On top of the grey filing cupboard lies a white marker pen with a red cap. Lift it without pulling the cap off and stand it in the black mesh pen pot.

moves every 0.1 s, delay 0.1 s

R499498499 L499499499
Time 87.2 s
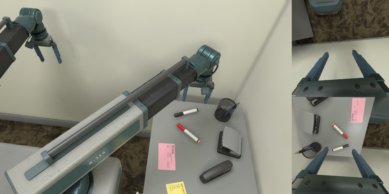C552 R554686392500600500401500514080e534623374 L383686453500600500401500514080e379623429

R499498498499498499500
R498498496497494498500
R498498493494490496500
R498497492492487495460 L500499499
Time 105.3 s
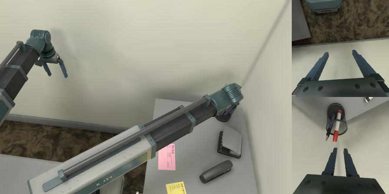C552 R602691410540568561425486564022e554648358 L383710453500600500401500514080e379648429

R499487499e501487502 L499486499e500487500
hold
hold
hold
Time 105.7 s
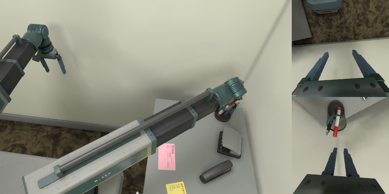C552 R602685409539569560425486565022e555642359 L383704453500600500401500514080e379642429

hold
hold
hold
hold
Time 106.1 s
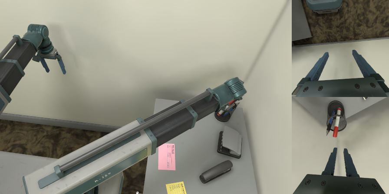C552 R602686410539569560425486565022e555642359 L383705453500600500401500514080e379642429

hold
hold
hold
hold
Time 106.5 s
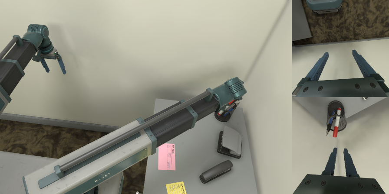C552 R602686410539569560425486565022e555642359 L383705453500600500401500514080e379642429

done
